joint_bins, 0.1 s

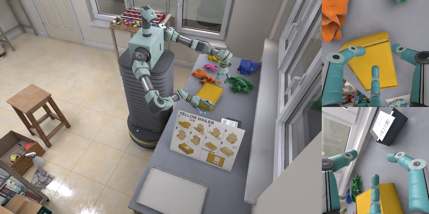R joints 70 50 -106 120 10 -80 -49, 584 -214 882, 93 7 -37, -37 7 -93, 62, tips 0 -47 147, 29 17 147, -31 18 147. L joints 70 11 -54 66 110 -138 -84, 605 99 895, -1 0 -100, 100 0 -1, 54, tips 0 43 147, 26 -15 147, -27 -15 147. Torso joints 350. Base. Camera 650 -1278 2036, -26 61 -75, 93 36 -3

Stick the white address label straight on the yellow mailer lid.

120 128 127 104 88 147 147 78 128 130 128 129 129 128 130 127 128 128 128 128 128 128 128 128 72 128 125 128 126 130 128 127 128 128 128 128 128 128
